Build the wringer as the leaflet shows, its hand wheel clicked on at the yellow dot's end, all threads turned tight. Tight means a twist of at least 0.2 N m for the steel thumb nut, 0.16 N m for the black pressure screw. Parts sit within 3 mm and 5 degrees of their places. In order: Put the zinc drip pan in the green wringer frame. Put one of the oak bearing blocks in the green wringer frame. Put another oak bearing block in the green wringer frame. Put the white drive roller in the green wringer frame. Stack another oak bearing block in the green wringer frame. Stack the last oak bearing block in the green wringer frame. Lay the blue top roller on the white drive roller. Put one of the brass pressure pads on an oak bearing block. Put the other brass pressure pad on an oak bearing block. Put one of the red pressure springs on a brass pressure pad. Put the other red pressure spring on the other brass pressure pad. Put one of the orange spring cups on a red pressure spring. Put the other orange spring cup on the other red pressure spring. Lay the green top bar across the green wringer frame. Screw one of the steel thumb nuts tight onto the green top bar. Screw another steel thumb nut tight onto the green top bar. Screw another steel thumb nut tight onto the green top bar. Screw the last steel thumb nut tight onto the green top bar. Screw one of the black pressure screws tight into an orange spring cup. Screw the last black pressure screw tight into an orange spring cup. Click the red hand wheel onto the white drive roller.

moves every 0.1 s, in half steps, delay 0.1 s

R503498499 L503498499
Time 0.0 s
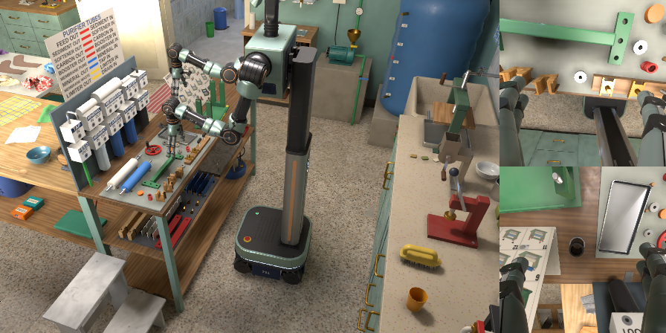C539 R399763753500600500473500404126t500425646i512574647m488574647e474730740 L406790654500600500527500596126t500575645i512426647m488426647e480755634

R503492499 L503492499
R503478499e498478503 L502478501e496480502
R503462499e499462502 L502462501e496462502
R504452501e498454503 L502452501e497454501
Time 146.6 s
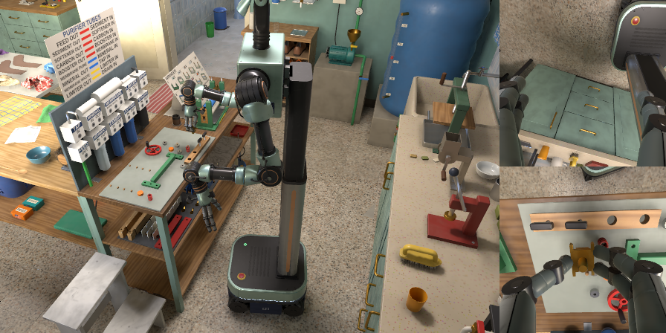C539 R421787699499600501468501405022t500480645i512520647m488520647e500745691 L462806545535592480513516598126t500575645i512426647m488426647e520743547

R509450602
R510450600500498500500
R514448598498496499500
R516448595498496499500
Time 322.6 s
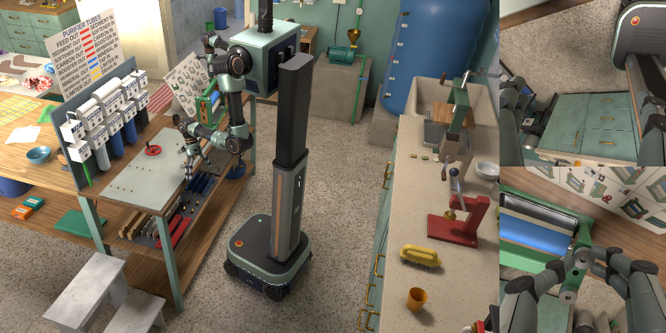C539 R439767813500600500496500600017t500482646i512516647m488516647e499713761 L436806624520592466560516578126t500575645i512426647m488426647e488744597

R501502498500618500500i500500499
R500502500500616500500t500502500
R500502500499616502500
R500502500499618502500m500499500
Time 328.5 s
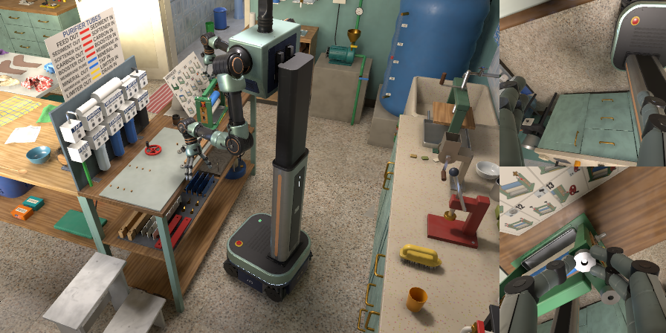C539 R438769813500600500573500569015t500484645i512516646m488515646e499713761 L436806624520592466560516578126t500575645i512426647m488426647e488744597

R502494501502538501500
R500494500500528500500
R500494500500520500500
R503498499500496500500
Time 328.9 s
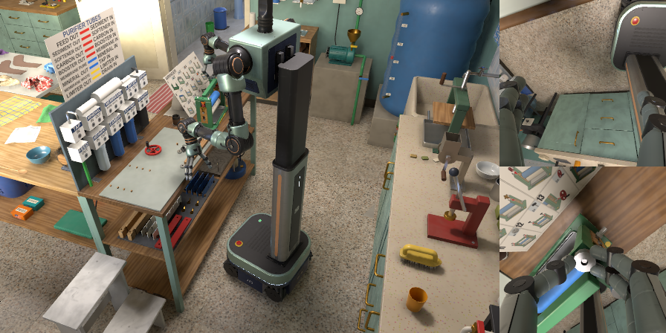C539 R438769813500600500587500549015t500484645i512516646m488516646e499713761 L436806624520592466560516578126t500575645i512426647m488426647e488744597

hold
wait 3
Rt500520491i500484494m500484494
Rt500505498i500496499m500496499
Rt500499500i500501500m500501500
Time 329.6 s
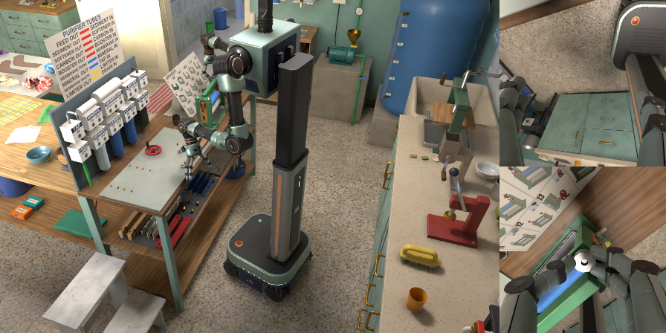C539 R438769813500600500586500551015t500484645i512516646m488515646e499713761 L436806624520592466560516578126t500575645i512426647m488426647e488744597

Rt500498500i500502500m500502500
Rt500498500i500503500m500503500
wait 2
R502498497
R502492497t500495500i500505500m500506500
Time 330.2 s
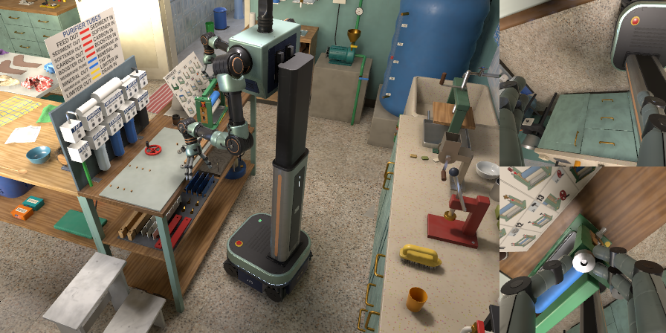C539 R438769813500600500586500550023t500480645i512520647m488519646e499712761 L436806624520592466560516578126t500575645i512426647m488426647e488744597

R502474497502498501500t500494500
R508462491502490501500t500495500
R525468473504472501500
R540480455506454502500i500501500
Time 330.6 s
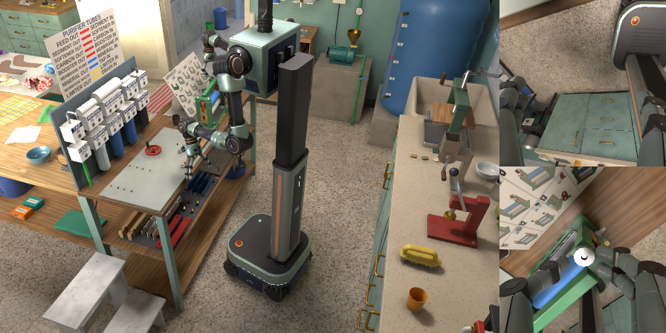C539 R438765813499600501585500553032t500475645i512524647m488524647e500714761 L436806624520592466560516578126t500575645i512426647m488426647e488743597

R548490443508448503500m500501500
R552498441511448505500
R547502445510456507500
R533502462507472504500
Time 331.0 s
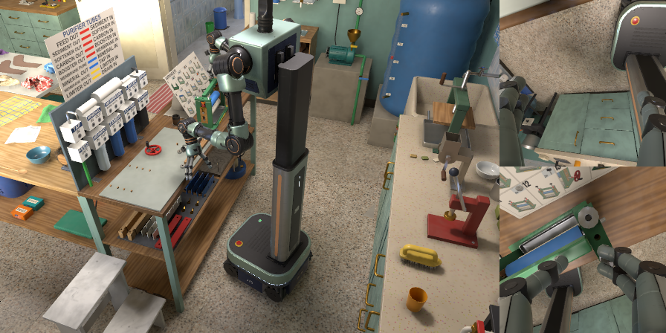C539 R448762802495600507561497580034t500474645i512525647m488525647e511729753 L436806624520592466560516578126t500575645i512426647m488426647e488744597

R518502481503486502500
R507502493
hold
hold
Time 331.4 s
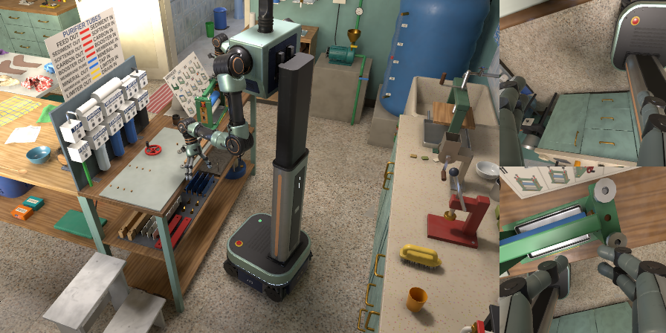C539 R452763797491599510549496587034t500474645i512525647m488525647e518734748 L436806624520592466560516578126t500575645i512426647m488426647e488744597

hold
hold
hold
R503496499
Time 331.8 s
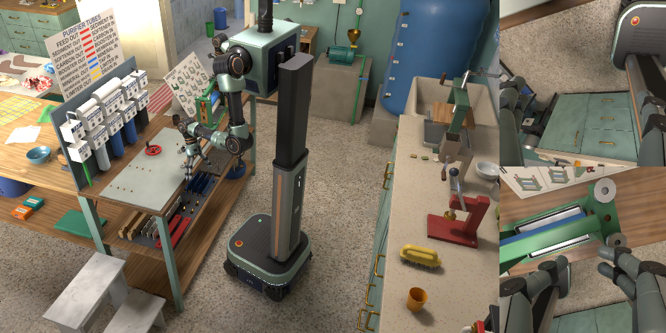C539 R452763797492599510549496587034t500474645i512525647m488525647e518734748 L436806624520592466560516578126t500575645i512426647m488426647e488744597

hold
R502498501
hold
hold
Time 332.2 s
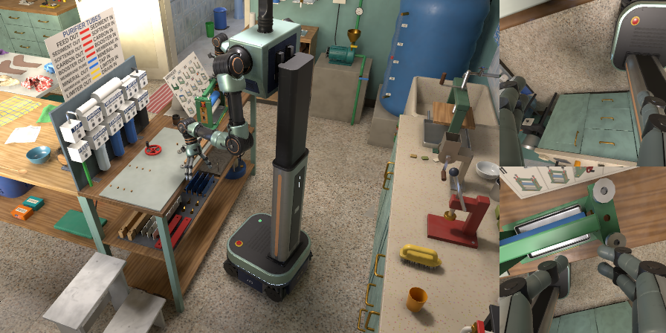C539 R452763797492599510549496587034t500474645i512525647m488525647e518734748 L436806624520592466560516578126t500575645i512426647m488426647e488744597

hold
B500504502
B499512505
B499523508
B499532511
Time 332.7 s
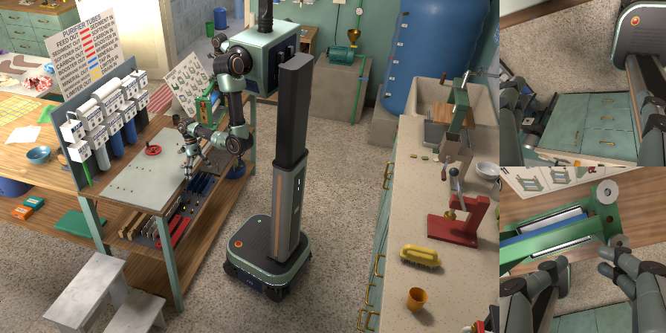C539 R451763796491599509549496587034t500474645i512525647m488525647e516734747 L436805622520592466560516578126t500575645i512426647m488426647e488744595

B498541514
B497549518
B496555520
B496561522
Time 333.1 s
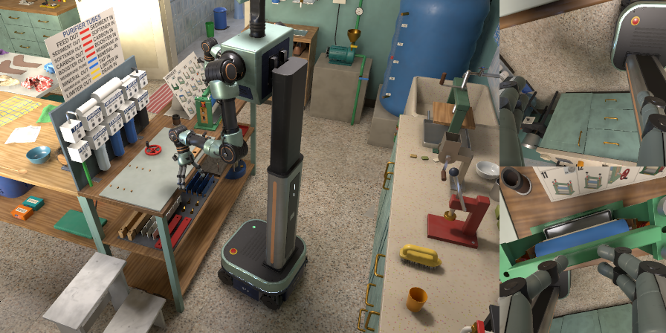C539 R436763777491599509545496589034t500474645i512525647m488525647e503734732 L428806603522592467557516581126t500575645i512426647m488426647e481743578

B496564523
B496567525
B495569525
B495568525
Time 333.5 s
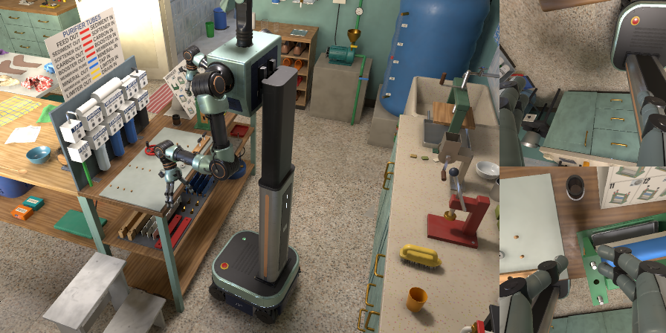C539 R414763747490599508539496592034t500474645i512525647m488525647e484734706 L419805573524592468551516585126t500575645i512426647m488426647e473744551

B495567525
B496565524
B496561522
B497554519
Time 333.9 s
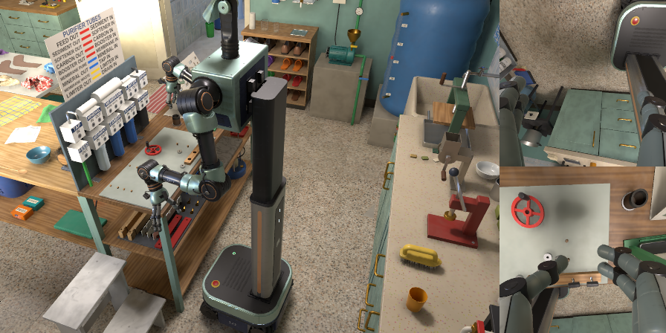C539 R393763712490599508532496595034t500474645i512525647m488525647e466734677 L410806539527592470544516588126t500575645i512426647m488426647e467744522

B497548518
B498541515
B498532512
B499523509
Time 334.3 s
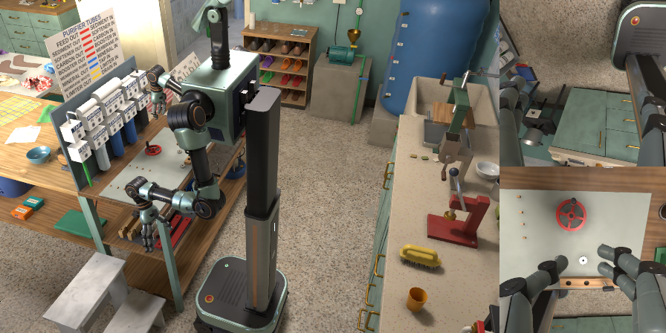C539 R379763686490599508527495596034t500474645i512525647m488525647e455734656 L406806514528592472540515591126t500575645i512426647m488426647e463744501

B500512505
hold
hold
hold
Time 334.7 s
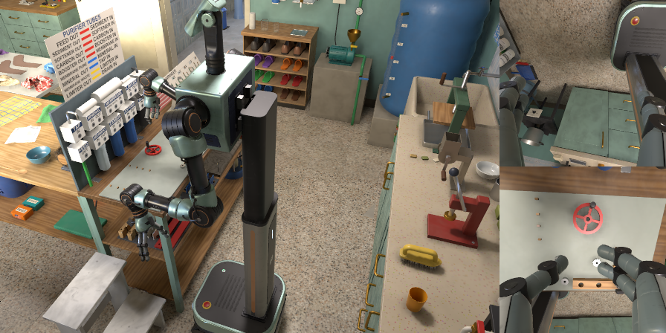C539 R375763678489599508525495597034t500474645i512525647m488525647e451734649 L405806507529592473538516591126t500575645i512426647m488426647e462744495

hold
hold
hold
hold
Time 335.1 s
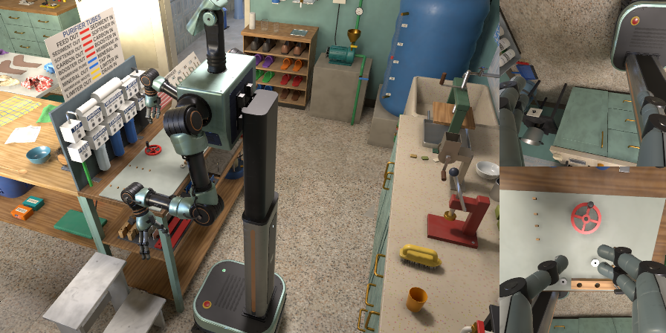C539 R375763679489599507525496597034t500474645i512525647m488525647e451734649 L405806508529592472538516591126t500575645i512426647m488426647e462744495

hold
hold
R513512492500486500500
R525528481499470497500
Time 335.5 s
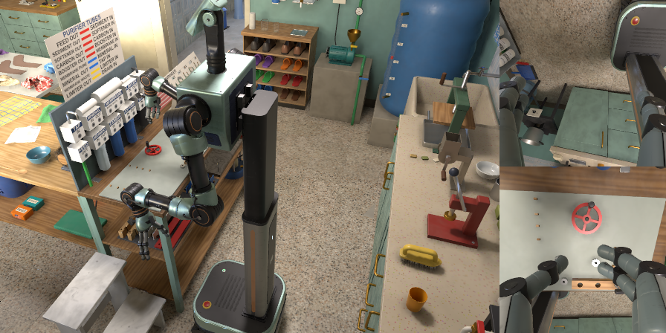C539 R375763679489599507525496597034t500474645i512525647m488525647e451734649 L405806507528592472538516591126t500575645i512426647m488426647e462744495

R540546469498450496500
R553560461498436496500
R560570456499428494500
R559572455499426494500
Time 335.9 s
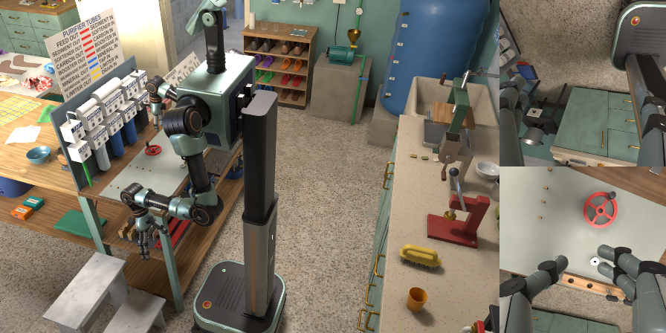C539 R383773673490599503490496599034t500474645i512525647m488525647e460739646 L405806507529592472538516591126t500575645i512426647m488426647e462744495

R560574453500424493500
R560574453502424494500
R560572453502424494500
R559570455503426495500
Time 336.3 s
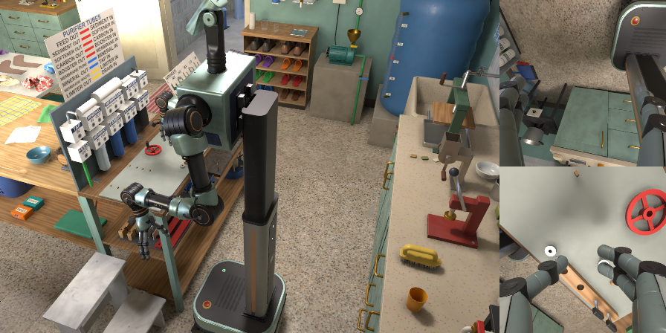C539 R396789663495600499438498579034t500474645i512525647m488525647e473744638 L405806507529592472538516591126t500575645i512426647m488426647e462744495

R554566459503432495500
R546556463503440495500
R532538473502458497500
R521522483501474498500
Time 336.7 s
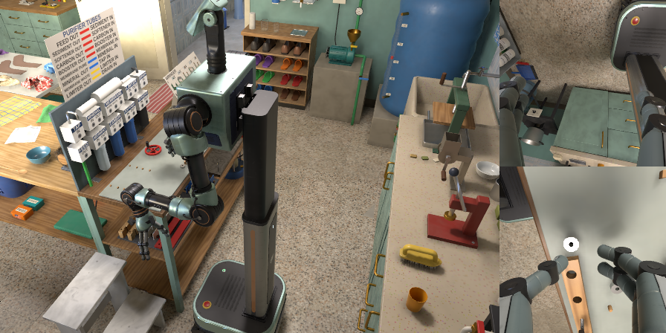C539 R407803654499600499408500538034t500474645i512525647m488525647e482747628 L405806507528592472538516591126t500575645i512426647m488426647e462744495

R512510493502488501500
hold
hold
hold
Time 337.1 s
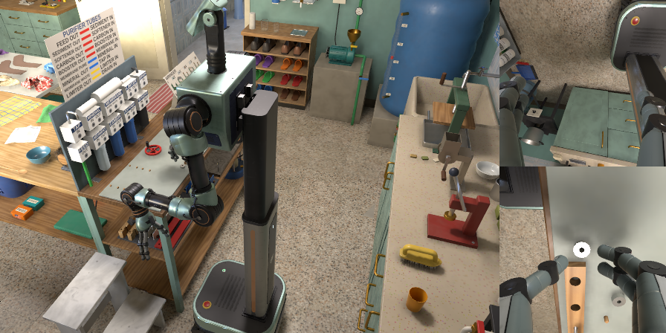C539 R410807652500600500404499527034t500474645i512525647m488525647e485747625 L405806507529592472538516591126t500575645i512426647m488426647e462744495

R503514502
R505530503498502499500
R508538503
R506538502
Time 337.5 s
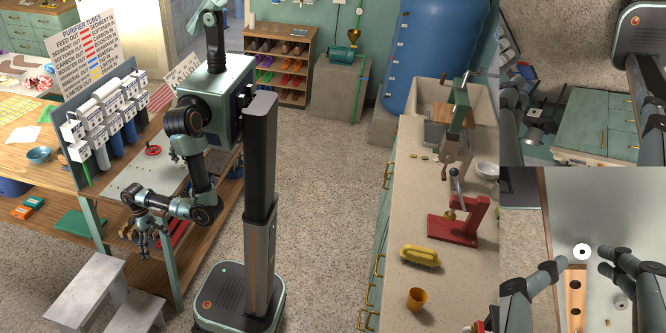C539 R410810652500600500404500527034t500474645i512525647m488525647e485747626 L405806507529592472538516591126t500575645i512426647m488426647e462744495

R506534502
R503522502
R503510499
hold
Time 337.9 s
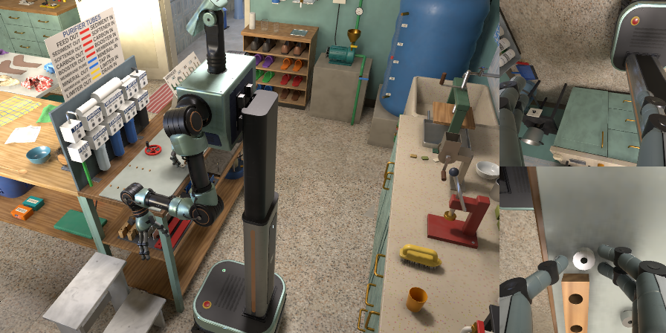C539 R411817652500600499404500528034t500474645i512525647m488525647e485747627 L405806507529592472538516591126t500575645i512426647m488426647e462744495

hold
Rt500503500i500496500m500496500
Rt500504500i500495500m500495500
Rt500504500i500495500m500495500
Rt500504500i500495500m500495500
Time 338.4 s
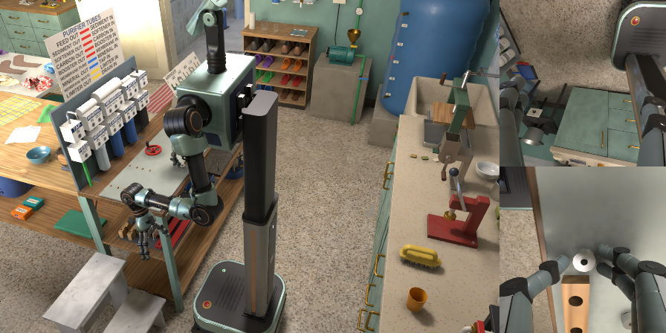C539 R411818652500600500404500528030t500476645i512523647m488523647e485747626 L405806507529592472538516591126t500575645i512426647m488426647e462744495

Rt500504500i500495500m500495500
Rt500504500i500495500m500495500
Rt500504500i500495500m500495500
Rt500499500i500499500m500498500
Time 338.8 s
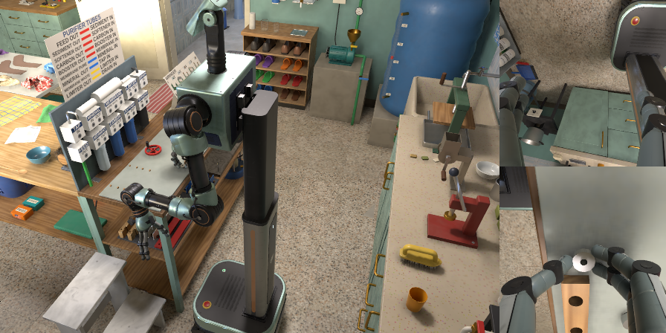C539 R411818652500600500404500528020t500480645i512518647m488518647e485747626 L405806507529592472538516591126t500575645i512426647m488426647e462744495

Rt500503499i500497499m500497499
Rt500508497i500494497m500495497
Rt500512496i500492497m500493497
Rt500511496
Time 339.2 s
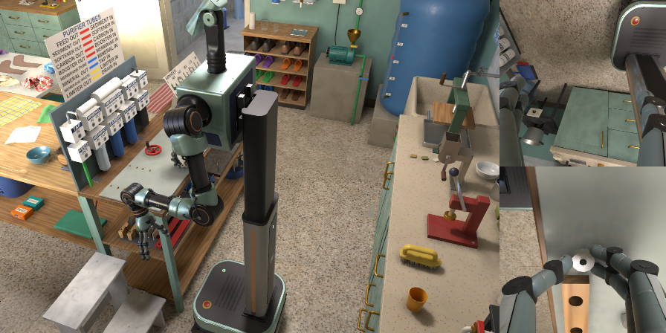C539 R411818652500600500404500528018t500481645i512516647m488516646e485747626 L405806507529592472538516591126t500575645i512426647m488426647e462744495

Ri500492497m500493498
hold
hold
R501478503500494500500
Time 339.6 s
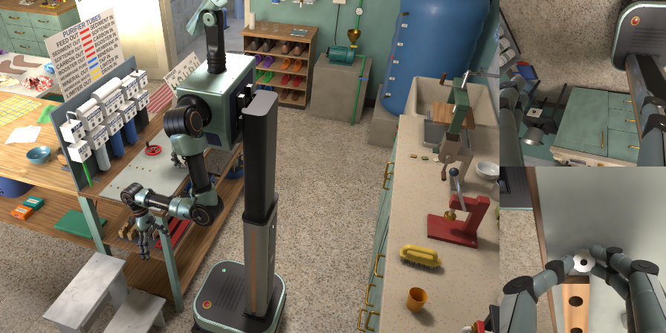C539 R411818652500600500404500528016t500482645i512516646m488516646e485747626 L405806507529592472538516591126t500575645i512426647m488426647e462744495

R500456507500484500500
R497436529502468501500
R496426553502452501500
R493426575500448500500
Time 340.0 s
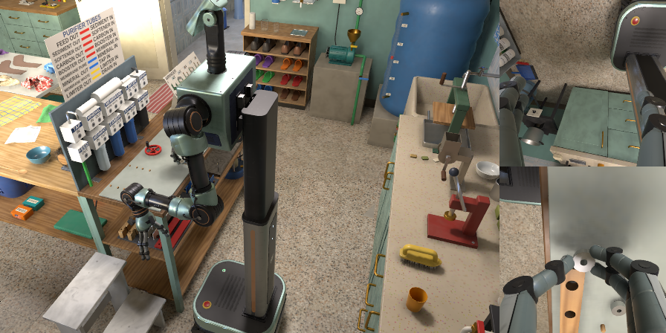C539 R410810655500600500401500515016t500482645i512516646m488516646e485747629 L405806507529592472538516591126t500575645i512426647m488426647e462744495

R493434587501450498500
R496440596501450498500
R501446597500452500500
R507448598500454500500
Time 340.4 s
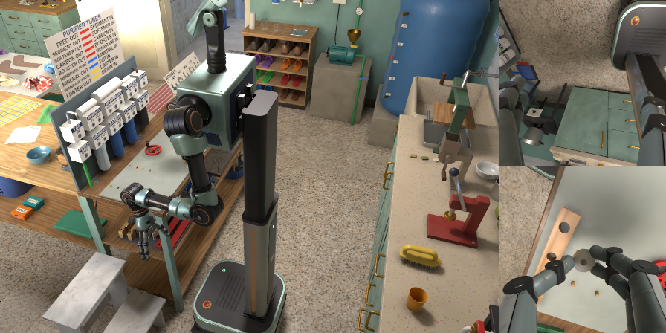C539 R409796673500600501403500477016t500482645i512516646m488516646e484744647 L405806507529592472538516591126t500575645i512426647m488426647e462744495

R509450598500456500500
R514452598500454500500
R518452596500454500500
R523452595500452500500
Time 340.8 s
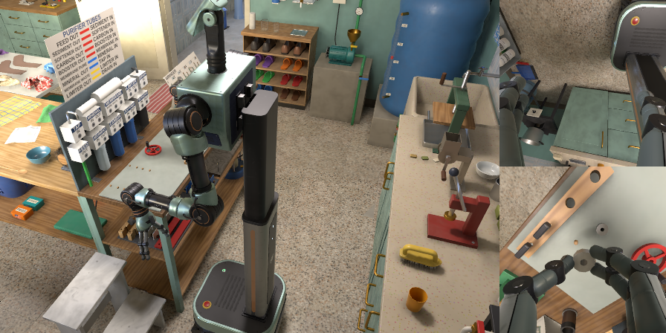C539 R410785695500600501416500445016t500482645i512516646m488516646e485735667 L405806507528592472538516591126t500575645i512426647m488426647e462744495

R528452595500450500500
R534454593500448500500
R541454590500446500500
R547452589500444500500
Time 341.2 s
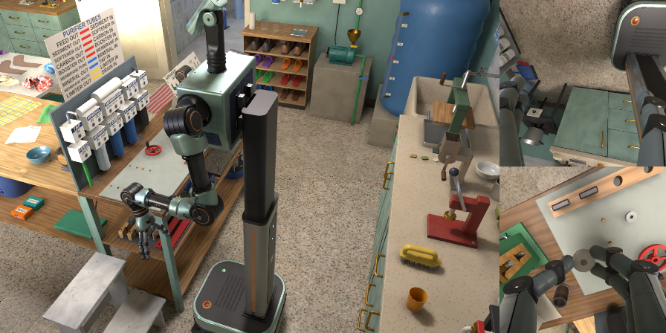C539 R416775716500600500442500418016t500482645i512516646m488516646e488723682 L405806508529592472538516591126t500575645i512426647m488426647e462744495

R552454585500442500500
R557458584500440500500
R560462579502438501500
R560470572502440501500
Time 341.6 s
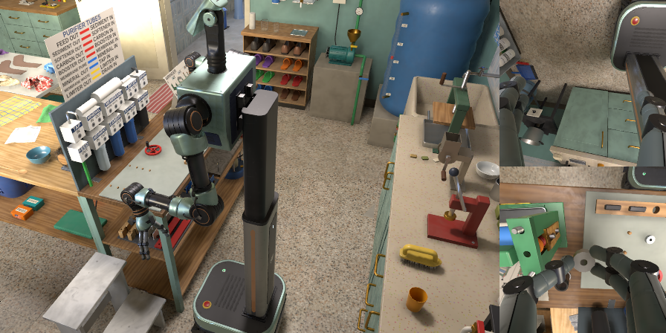C539 R427766735500600499482499402016t500482645i512516646m488516646e494709692 L405806508528592472538516591126t500575645i512426647m488426647e462744495

R555476561501446498500
R542484542501458498500
R523492523502474501500
R512496508
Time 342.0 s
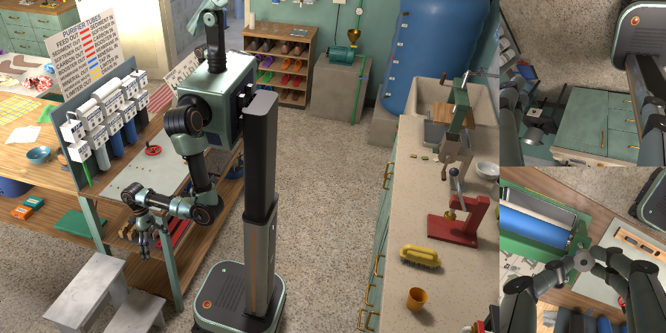C539 R438761749500600499521499402016t500482645i512516646m488516646e498700696 L405805508528592472538516591126t500575645i512426647m488426647e462744495

hold
hold
R502498497
hold
hold
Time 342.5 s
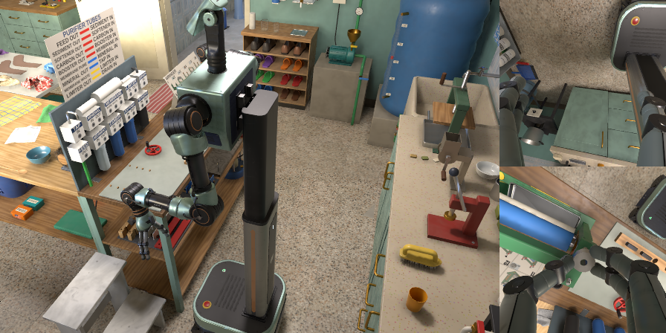C539 R440761750500600500526500403016t500482645i512516646m488516646e499699697 L405806508528592472538516591126t500575645i512426647m488426647e462744495

R501498496
hold
R502496494500498500500
R501496496
R502496497500500500500
hold
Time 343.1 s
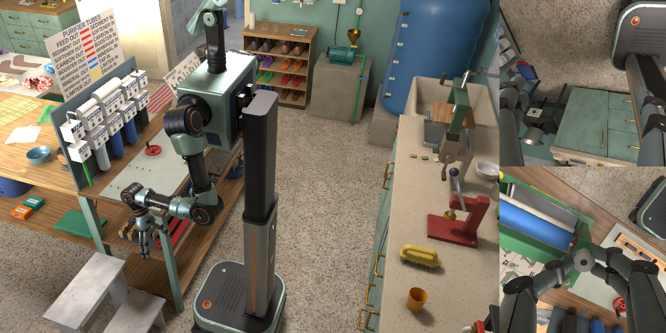C539 R440761750500600500526500404016t500482645i512516646m488516646e499699697 L405806508528592472538516591126t500575645i512426647m488426647e462744495

R501504496
R496516495
R496522495
R499520494
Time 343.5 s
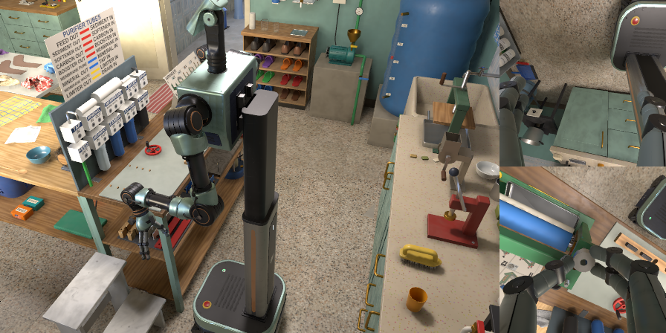C539 R439763749500600500526500403016t500482645i512516646m488516646e499701696 L405806508528592472538516591126t500575645i512426647m488426647e462744495

R501516496
R502512497
R502506497
hold
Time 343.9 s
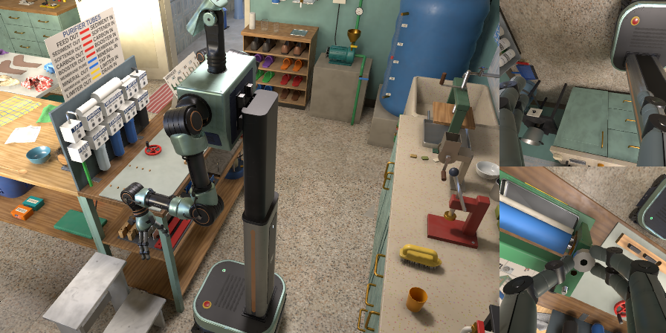C539 R439768749500600500526500403016t500482645i512516646m488516646e497703695 L405806508528592472538516591126t500575645i512426647m488426647e462744495

hold
R501500498500546500500
R501500498500592500500
R502500497500610500500
